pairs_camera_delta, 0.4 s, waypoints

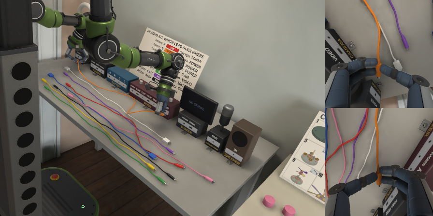R -15 28 1292, -18 84 52, 24 -47 85, 4, tips 0 -11 127, 12 9 130, -12 10 130. L -458 -247 1613, -8 84 54, -97 5 -22, 4, tips 0 10 127, 12 -11 131, -12 -11 131. Base. Camera 742, 18 -85 -50

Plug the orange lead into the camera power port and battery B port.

R: position x=-67 y=-45 z=+45 rotation rx=+4.4 ry=-15.3 rz=-8.6 grip=-4 thumb thumb_x=+0 thumb_y=+10 thumb_z=-6 index index_x=+0 index_y=-10 index_z=-6 middle middle_x=+0 middle_y=-10 middle_z=-6 | L: position x=+12 y=+6 z=-14 rotation rx=-3.1 ry=+16.8 rz=+10.7 grip=-4 thumb thumb_x=+0 thumb_y=-8 thumb_z=-4 index index_x=+0 index_y=+8 index_z=-5 middle middle_x=+0 middle_y=+9 middle_z=-5 | base forward=+0 left=+0 turn_left=+0.0
